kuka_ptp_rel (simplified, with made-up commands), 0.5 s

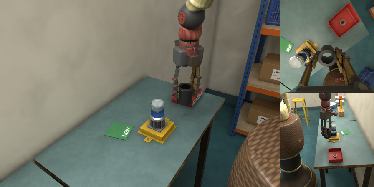R joints -3 3 39 107 0 30 -165, 475 20 128, 1 0 -100, -22 -98 0, 58. Torso joints 247. Camera -47 497 567, 74 -41 -54, -50 -86 -4

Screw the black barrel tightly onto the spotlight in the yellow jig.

PTP_REL {A1 -10.14, A2 -2.93, A3 -4.29, A4 -0.73, A5 -0.24, A6 8.37, A7 4.26}
GRIP(48.2)
